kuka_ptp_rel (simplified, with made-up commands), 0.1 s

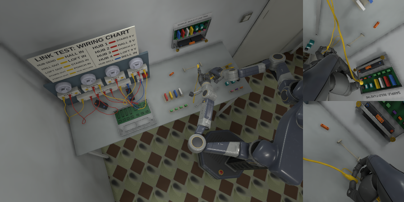R joints 50 70 -101 100 32 -74 80, 530 -219 127, 0 0 -100, 94 -35 0, 0, tips 18 35 106, 20 56 108, 7 45 63, -10 43 56, -22 42 51. L joints 26 84 -91 91 57 -31 -131, 611 -77 340, 76 -63 13, 7 28 96, 0, tips 14 -35 125, 17 -51 126, 7 -44 68, -10 -41 60, -21 -40 54. Torso joints 690. Base. Camera 411 607 1474, 25 -25 -93, -76 -65 -3

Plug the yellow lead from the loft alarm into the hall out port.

R: PTP_REL {A1 -0.76, A2 2.56, A3 3.10, A4 1.18, A5 3.34, A6 -2.69, A7 -0.86}
R: GRIP(0.0)
L: PTP_REL {A1 3.38, A2 -0.21, A3 0.23, A4 2.46, A5 -1.54, A6 -1.32, A7 1.60}
SET_torso({t1 -1.5})
